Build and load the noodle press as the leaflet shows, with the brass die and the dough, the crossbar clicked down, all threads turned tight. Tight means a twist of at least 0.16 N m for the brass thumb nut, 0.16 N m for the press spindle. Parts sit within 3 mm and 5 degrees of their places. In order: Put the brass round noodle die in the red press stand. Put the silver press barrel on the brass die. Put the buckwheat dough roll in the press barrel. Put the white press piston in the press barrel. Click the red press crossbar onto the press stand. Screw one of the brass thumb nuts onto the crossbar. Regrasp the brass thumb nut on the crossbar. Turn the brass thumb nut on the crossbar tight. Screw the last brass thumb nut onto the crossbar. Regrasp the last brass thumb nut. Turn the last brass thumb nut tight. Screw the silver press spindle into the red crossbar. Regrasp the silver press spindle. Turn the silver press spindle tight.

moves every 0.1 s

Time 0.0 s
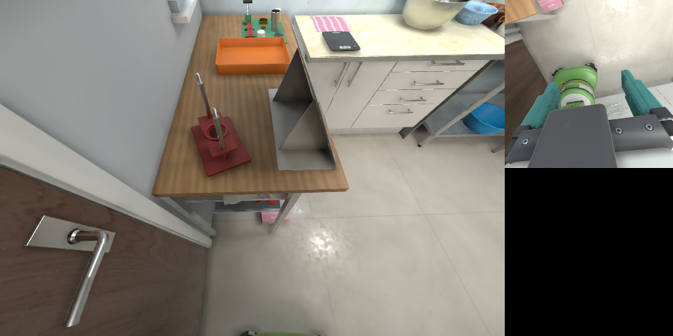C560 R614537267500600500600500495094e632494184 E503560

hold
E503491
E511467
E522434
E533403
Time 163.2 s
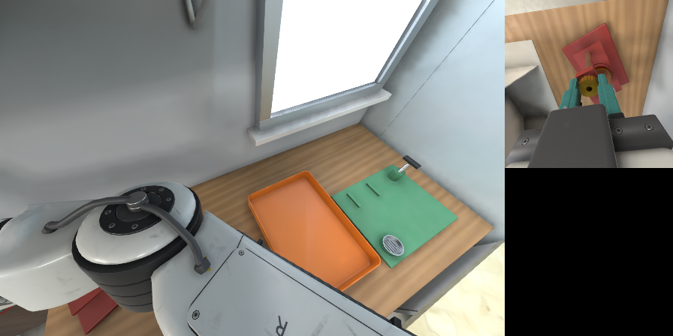C555 R391591246500600500460500592028e475545260 E494554

R499500500500557500500
R499500500500557501500e500506498
R499500500501556501500
R499500500500556500500
R499500500500556500500
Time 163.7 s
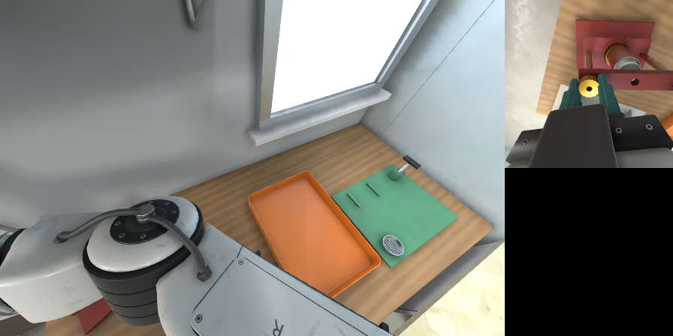C555 R391591246500600500559500581028e474549257 E494554

R499500500501556500500
R499500500501556500500e501500499
R499500500501556500500
R500500501500556500500e500501500
R500500500501556500500e501498502
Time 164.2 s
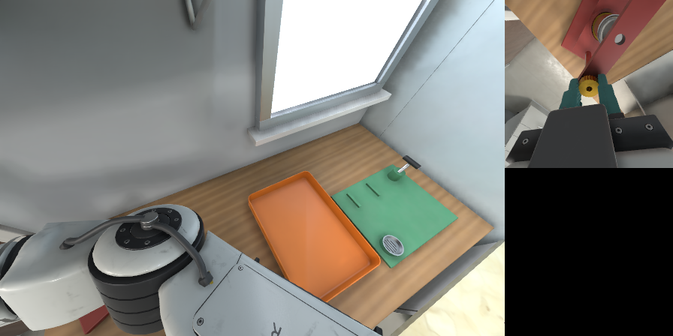C555 R391591246500600500600500490028e474551256 E494554

R500500500501556500500
R499500500500556500500
R499500500500553500500e500507494
R500500500501533500500
R500500500501512500500
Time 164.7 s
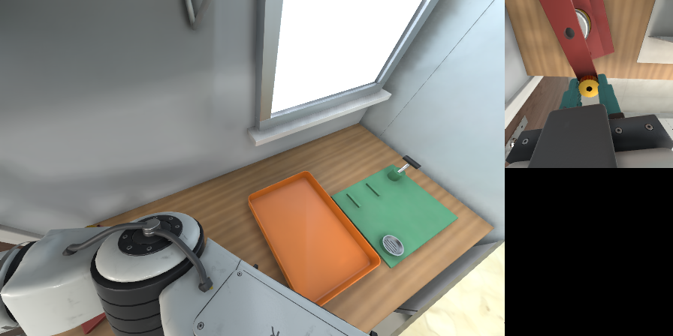C555 R391591246500600500561500421028e474553254 E494554

hold
hold
R500500500500500500510
hold
hold
hold
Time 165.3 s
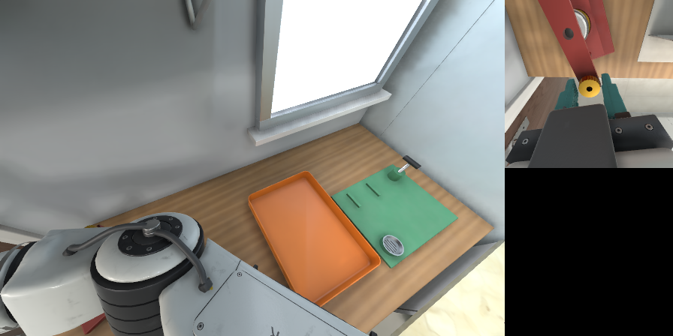C555 R391591246500600500561500421038e474553254 E494554

R500499500500496500500
R500499500500477500500
R500499500500456500500
R500500500500445500500e502490508
R500500500500444500500
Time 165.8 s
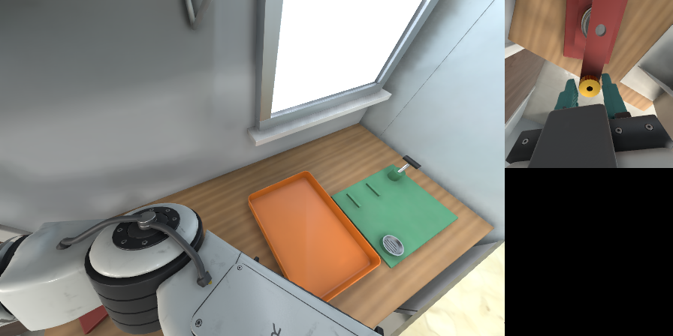C555 R391591246500600501596500473038e474551256 E494554

R500499500500444500500
R500499499499443500500
R500499500499443500500e502489507
R501500501500444500500
R501500500500444500500
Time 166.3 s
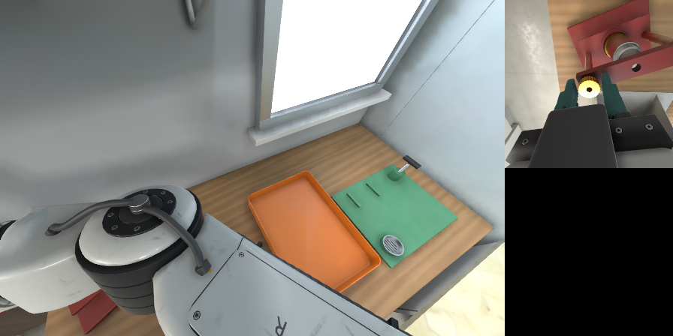C555 R391591246500600500571500570038e475546259 E494554

R500499499500443500500
R500499500500443500500e501491504
R500500500500444500500
R500500501500444500500
R500500500500443500500
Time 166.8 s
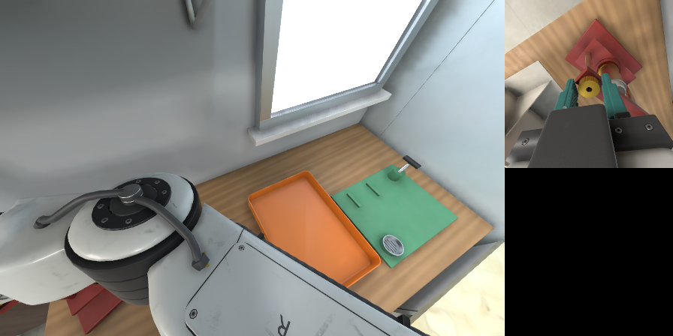C555 R391591246500600500475500597038e475543261 E494554

R500499500500443500500e499492502
R501499500500444500500
R501499500500444500500
R500500499500443500500e500492502
R500500499500443500500
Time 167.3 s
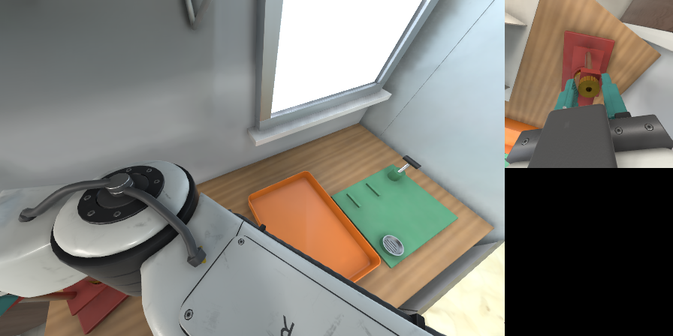C555 R391591246500600500404500527038e475539262 E494554

R500499500500444500500
R500499500500444500500
R500499500500443500500e500494501
R500500500500443500500
R500500500500444500500
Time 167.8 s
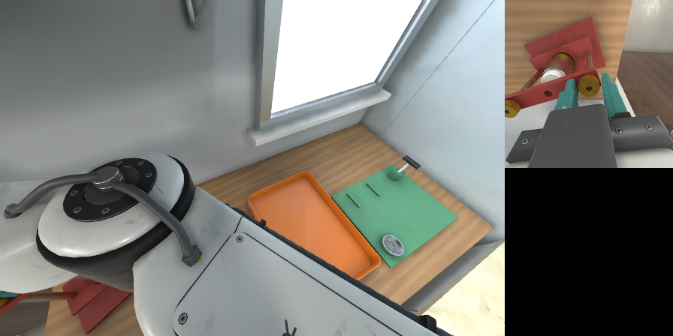C555 R391591246500600500429500430038e475537262 E494554

R500500500500444500500
R500499500500443500500
R500499500500443500500
R500500500500447500500
R500500500500467500500
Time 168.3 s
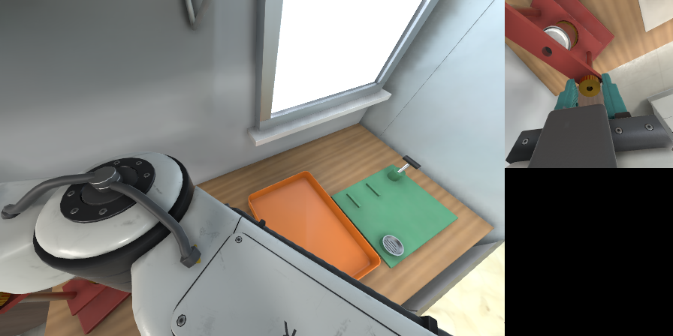C555 R391591246500600500519500402038e475537262 E494554

R500499500500488500500
hold
hold
R501500499500500500481
hold
R500500500
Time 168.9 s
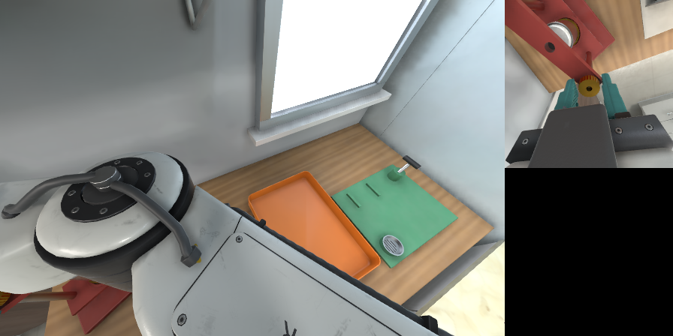C555 R391591246500600500524500403038e475537262 E494554

hold
hold
hold
R500499500500504500500
R500499500500524501500e501499502
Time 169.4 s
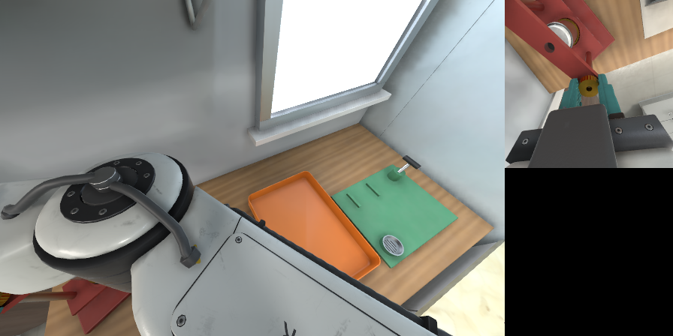C555 R391591246501600500522500402028e475537262 E494554

R500499500500544501500
R500500500500554500500
R500500500500556500500e499503499
R500499500500557500500
R500499500500557500500
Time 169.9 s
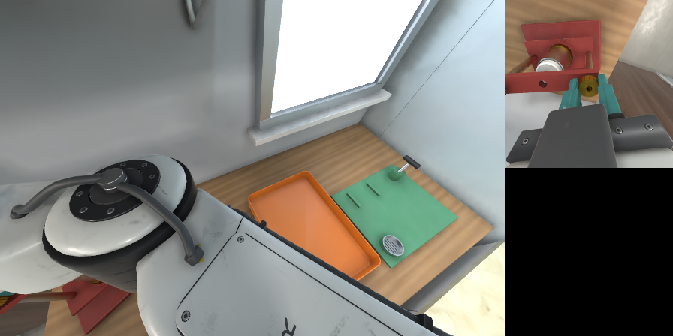C555 R391591246500600500434500425028e475538262 E494554

R500499500500557500500
R500499500500556500500e500503499
R500499500500556500500
R500500500500557500500
R500499500500557500500e499504498
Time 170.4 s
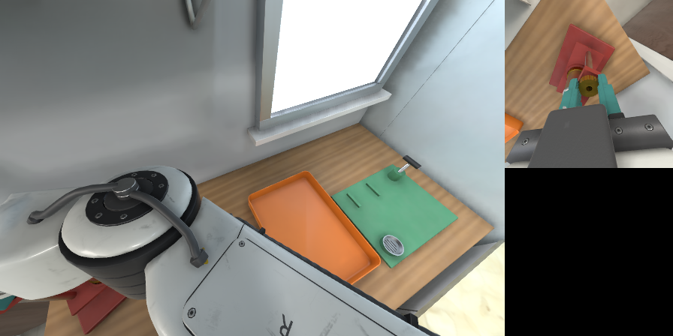C555 R391591246500600500402500520028e475542261 E494554

R499500500500557500500
R499500500500557500500
R499500500500557500500
R499500500500556500500e499505497
R499500500500556500500
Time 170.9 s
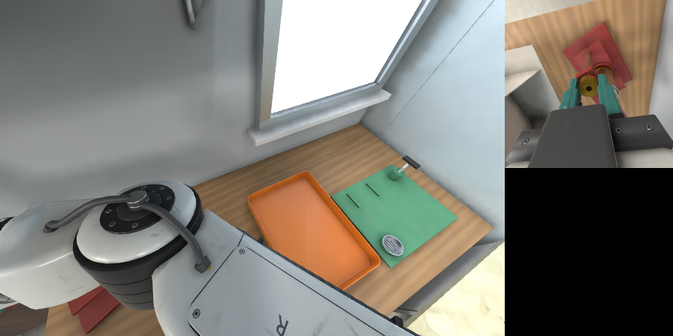C555 R391592246500600500468500595028e475545260 E494554

R499500500500557500500
R499499500500557501500e499507497
R499499500500557501500
R499499500501557500500
R499499501501557500500e498507494
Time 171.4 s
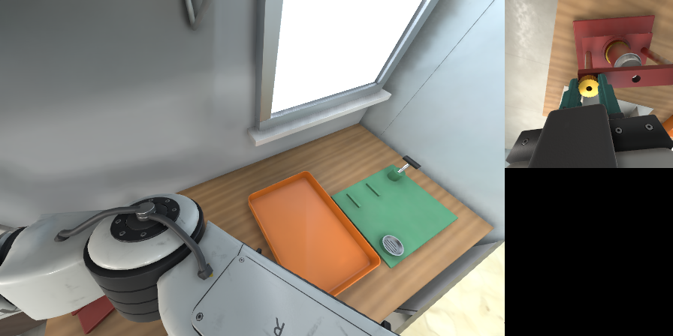C555 R391592246501600500566500575028e474549257 E494554

R499499501500556501500
R499499501501556501500
R499499501501557500500e500507494
R499500501500557500500
R499500501500557500500
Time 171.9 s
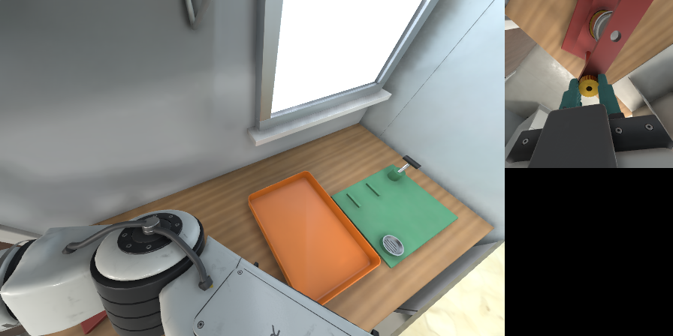C555 R391591246500600500600500491028e474553254 E494554

R500500501501557500500e499508493
R500500501501553500500
R500500501501533500500
R500500501500512500500
R500499501500502500500
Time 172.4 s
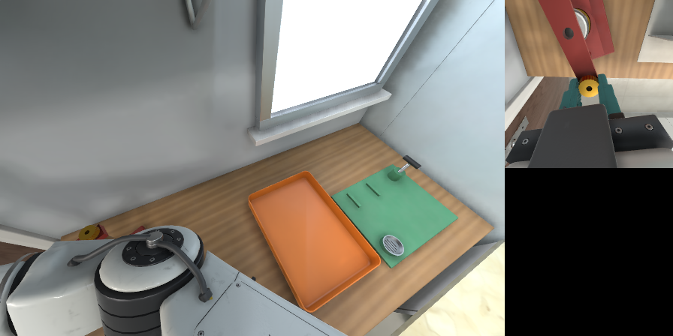C555 R391591246500600500561500421028e473556251 E494554

hold
R500499501501500500510
hold
hold
hold
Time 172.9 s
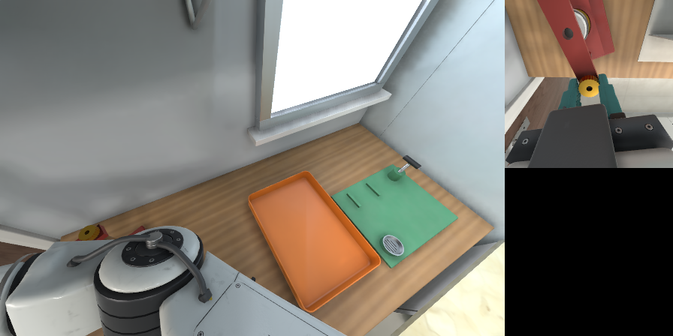C555 R391591246500600500561500420034e473556251 E494554

hold
hold
R500500499500496500500
R500500499500476500500
R500500500500456500500
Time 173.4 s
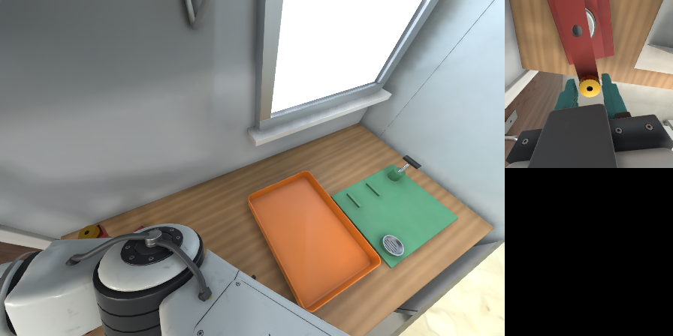C555 R391591246500600501578500437038e473556252 E494554

R500500500500446500500e503490510
R500499500499444500500
R501499500499443500500
R501500500500443500500
R500500500500444500500e501489508
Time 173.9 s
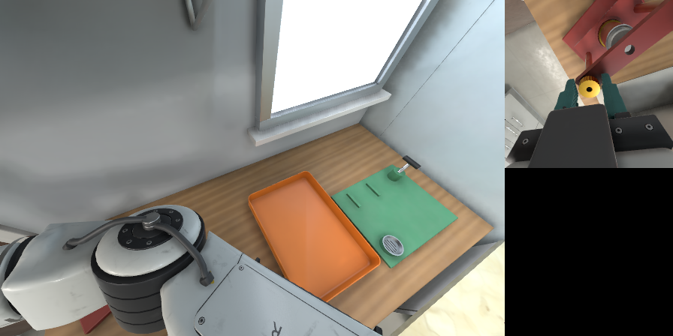C555 R391592246500600500594500535038e474552256 E494554

R500499499500444500500
R500499500500444500500
R500500500500444500500
R500499501500444500500
R501499500500443499500e501491504
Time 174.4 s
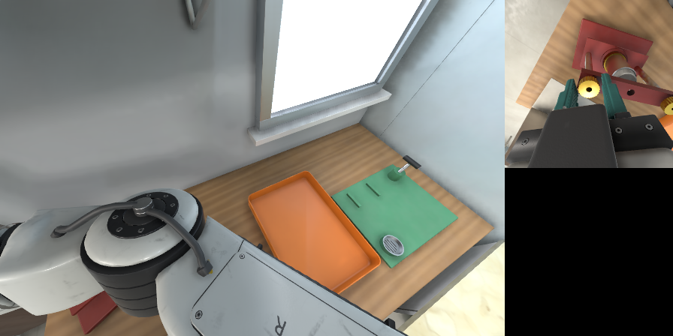C555 R391591246500600500517500598038e475547259 E494554

R500500500500443499500
R500499499500444500500e500490504
R500499499500444500500
R501499500500444500500
R500500500500444500500
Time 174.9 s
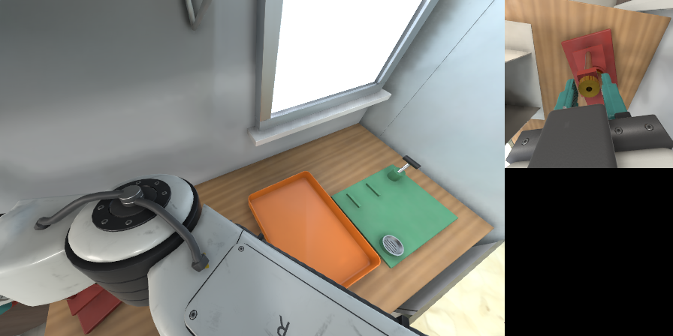C555 R391592246500600500424500565038e475543261 E494554

R500500500500443500500e501493503
R500500500500443500500
R500499500500444500500
R500499500500444500500e500493502
R500499500500444500500
